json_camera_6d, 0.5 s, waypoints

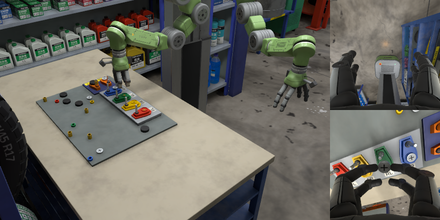R -198 -115 1488, 1 83 55, -34 -52 78, 23, tips 19 -21 131, 18 18 131, -18 15 130, -18 -15 130. L 544 -35 1390, 1 83 56, -86 30 -42, 126, tips 18 74 147, 18 -74 147, -18 -74 147, -18 74 147. Base. Camera 826, -1 -83 -55
{"right": {"position": [-0.198, -0.115, 1.488], "rotation": [-0.939, 0.196, -0.283, -0.344, -0.516, 0.785], "gripper": 0.023, "thumb": [0.019, -0.021, 0.131], "index": [0.018, 0.018, 0.131], "middle": [-0.018, 0.015, 0.130], "ring": [-0.018, -0.015, 0.130]}, "left": {"position": [0.544, -0.035, 1.390], "rotation": [0.514, 0.471, -0.717, -0.858, 0.297, -0.420], "gripper": 0.126, "thumb": [0.018, 0.074, 0.147], "index": [0.018, -0.074, 0.147], "middle": [-0.018, -0.074, 0.147], "ring": [-0.018, 0.074, 0.147]}, "base": [0.000, 0.000, 0.000]}

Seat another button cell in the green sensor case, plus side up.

{"right": {"position": [-0.177, -0.092, 1.523], "rotation": [-0.779, 0.353, -0.517, -0.626, -0.424, 0.654], "gripper": 0.019, "thumb": [0.019, -0.020, 0.131], "index": [0.018, 0.016, 0.130], "middle": [-0.018, 0.014, 0.130], "ring": [-0.018, -0.015, 0.130]}, "left": {"position": [0.544, -0.035, 1.390], "rotation": [0.514, 0.470, -0.717, -0.858, 0.296, -0.421], "gripper": 0.126, "thumb": [0.018, 0.074, 0.147], "index": [0.018, -0.074, 0.147], "middle": [-0.018, -0.074, 0.147], "ring": [-0.018, 0.074, 0.147]}, "base": [0.000, 0.000, 0.000]}
